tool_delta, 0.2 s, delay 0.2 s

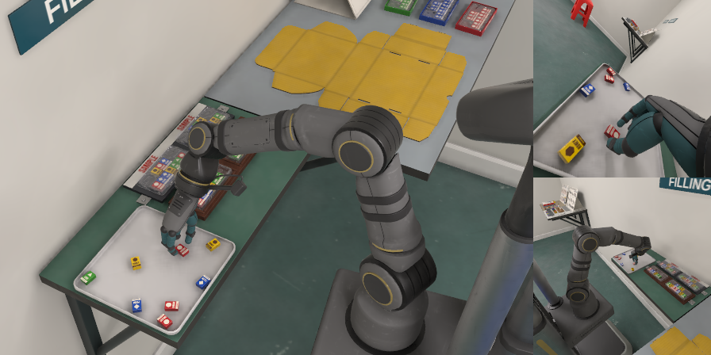R -153 1004 789, 0 100 0, -65 0 -76, 13, tips 13 22 104, 13 58 106, 5 36 62. Base. Camera 1829, 1 72 69, 100 -1 0

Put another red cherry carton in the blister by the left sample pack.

R500500508500500500499t500500500i500499500m500500500 B500500500
